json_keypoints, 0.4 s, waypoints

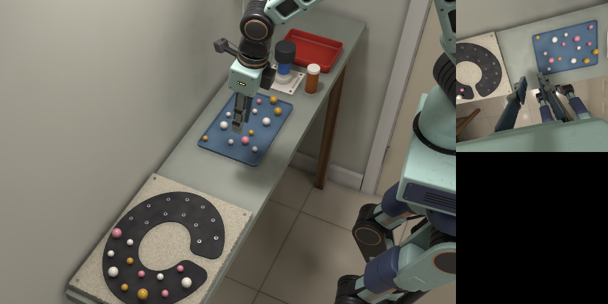R 468 100 174, 12 -1 -99, -6 -100 0, 29. Base. Camera 164 1004 1108, 24 -63 -74, -94 -35 0
{"arm": {"points": [454.1, 100.5, 293.4, 469.8, 123.9, 174.2, 466.8, 75.2, 174.2]}, "base": [0.0, 0.0, 0.000]}

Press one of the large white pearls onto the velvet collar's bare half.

{"arm": {"points": [523.7, -2.3, 217.8, 550.4, 19.1, 100.3, 545.5, -29.5, 100.4]}, "base": [-0.1, -0.2, 0.000]}
